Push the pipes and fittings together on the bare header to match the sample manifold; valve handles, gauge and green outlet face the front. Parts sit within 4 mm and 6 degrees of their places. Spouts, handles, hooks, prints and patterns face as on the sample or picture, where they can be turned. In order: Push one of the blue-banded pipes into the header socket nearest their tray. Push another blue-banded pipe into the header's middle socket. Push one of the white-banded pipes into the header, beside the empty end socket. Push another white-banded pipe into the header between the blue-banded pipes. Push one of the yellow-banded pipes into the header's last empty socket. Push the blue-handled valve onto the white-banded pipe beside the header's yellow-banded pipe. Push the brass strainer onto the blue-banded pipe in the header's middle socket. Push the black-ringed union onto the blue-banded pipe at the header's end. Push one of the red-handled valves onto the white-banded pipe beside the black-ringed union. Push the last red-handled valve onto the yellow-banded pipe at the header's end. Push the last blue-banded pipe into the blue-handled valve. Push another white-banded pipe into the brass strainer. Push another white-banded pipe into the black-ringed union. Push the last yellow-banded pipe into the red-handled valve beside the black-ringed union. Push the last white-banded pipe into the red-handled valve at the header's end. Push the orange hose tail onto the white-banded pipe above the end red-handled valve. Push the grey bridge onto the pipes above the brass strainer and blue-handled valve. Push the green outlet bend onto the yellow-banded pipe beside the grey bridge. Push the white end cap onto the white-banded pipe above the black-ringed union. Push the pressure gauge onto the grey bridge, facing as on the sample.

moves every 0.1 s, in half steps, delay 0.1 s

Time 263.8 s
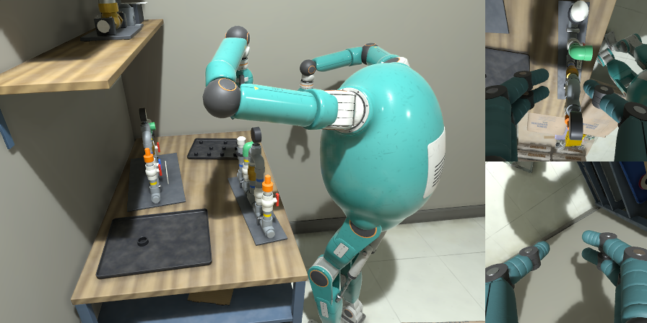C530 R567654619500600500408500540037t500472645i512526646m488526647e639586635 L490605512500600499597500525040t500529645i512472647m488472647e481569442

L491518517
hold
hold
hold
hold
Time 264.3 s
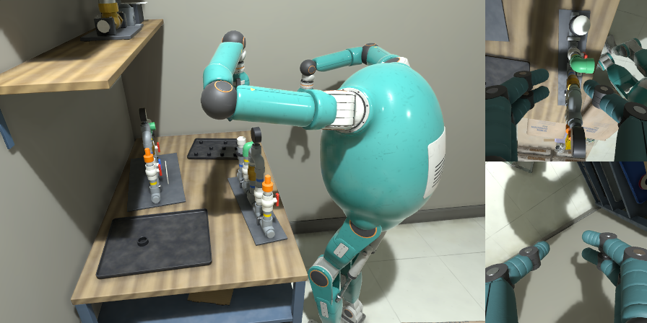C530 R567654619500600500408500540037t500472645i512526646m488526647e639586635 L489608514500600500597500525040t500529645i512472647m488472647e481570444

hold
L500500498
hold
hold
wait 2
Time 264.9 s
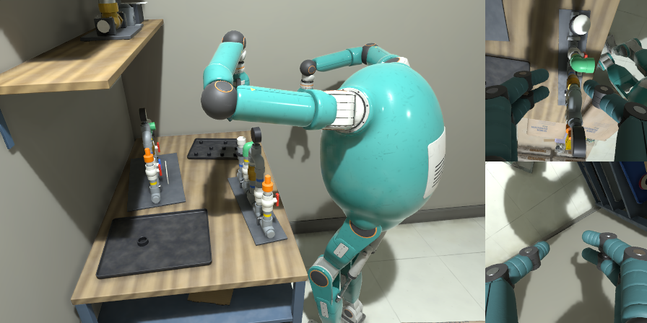C530 R567654619500600500408500540037t500472645i512526646m488526647e639586635 L489608514500600500597500525040t500529645i512472647m488472647e481570443

hold
R500500500
hold
hold
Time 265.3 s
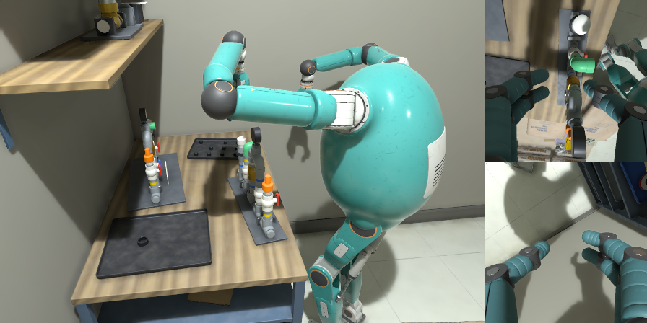C530 R567654619500600500408500540037t500472645i512526646m488526647e639586635 L489608514500600500597500525040t500529645i512472647m488472647e481570443

hold
hold
hold
hold
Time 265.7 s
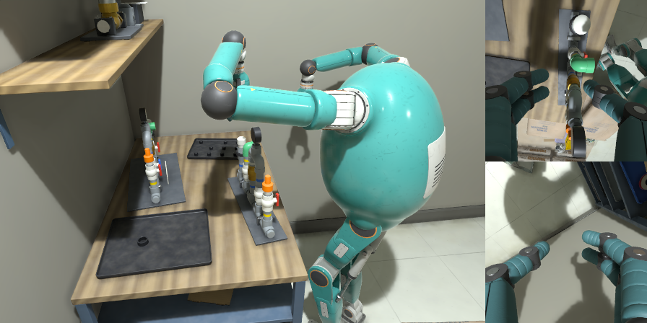C530 R567654619500600500408500540037t500472645i512526646m488526647e639586635 L489608514500600500597500525040t500529645i512472647m488472647e481570443

done
